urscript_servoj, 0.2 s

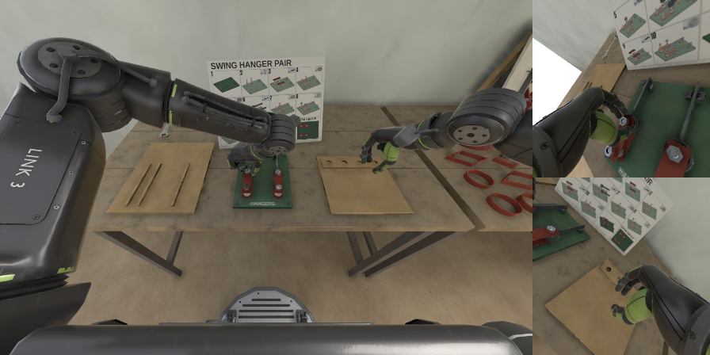R joints 122 77 -113 124 79 -63 37, 435 -288 119, -1 -1 -100, 97 25 -1, 24, tips 15 27 124, 24 66 125, 6 66 125, -10 40 66, -21 39 59. L joints 110 7 -115 98 82 -96 140, 475 55 53, 2 4 -100, -60 -80 -5, 23, tips 15 -28 124, 23 -66 125, 6 -66 125, -10 -40 66, -21 -39 59. Torso joints 329. Base. Head 0 50. Camera 99 -2 463, 64 0 -77, 0 -100 0
servoj([2.1219, 1.3390, -1.9637, 2.1707, 1.3824, -1.0909, 0.6379]) # right
rq_move(190) # right
set_thumb([0.015, 0.027, 0.124]) # right
set_index([0.024, 0.066, 0.125]) # right
set_middle([0.006, 0.066, 0.125]) # right
set_ring([-0.010, 0.040, 0.066]) # right
set_little([-0.021, 0.039, 0.059]) # right
servoj([1.9206, 0.1197, -2.0143, 1.7060, 1.4307, -1.6772, 2.4436]) # left
rq_move(194) # left
set_thumb([0.015, -0.028, 0.124]) # left
set_index([0.023, -0.066, 0.125]) # left
set_middle([0.006, -0.066, 0.125]) # left
set_ring([-0.010, -0.040, 0.066]) # left
set_little([-0.021, -0.039, 0.059]) # left
set_torso([0.329])
set_base([0.000, 0.000, 0.0000])
set_head([-0.0008, 0.8708])

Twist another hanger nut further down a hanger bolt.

rq_move(191) # right
set_middle([0.007, 0.067, 0.125]) # right
set_ring([-0.010, 0.041, 0.066]) # right
set_little([-0.022, 0.039, 0.059]) # right
servoj([1.9187, 0.1179, -2.0101, 1.7028, 1.4321, -1.6753, 2.4444]) # left
rq_move(214) # left
set_thumb([0.015, -0.032, 0.124]) # left
set_index([0.023, -0.062, 0.125]) # left
set_middle([0.006, -0.061, 0.125]) # left
set_little([-0.022, -0.040, 0.059]) # left
set_base([0.000, 0.000, 0.0001])
